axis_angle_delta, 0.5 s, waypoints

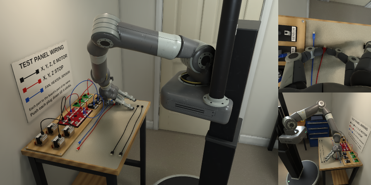R 559 -74 7, 4 -44 -89, -97 -24 8, 9, tips 0 -17 158, 30 125 157, 0 15 160, -30 125 157. Base. Camera -155 898 694, 43 -78 -45, -88 -48 -1

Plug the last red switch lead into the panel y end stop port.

position: 0.1 0.1 0.0; rotation: -0.99 -0.11 0.07 14.5; gripper: 0.9; thumb: 0.0 0.0 0.0; index: 0.0 0.0 0.0; middle: 0.0 0.0 0.0; ring: 0.0 0.0 0.0
base: 0.0 0.0 0.0
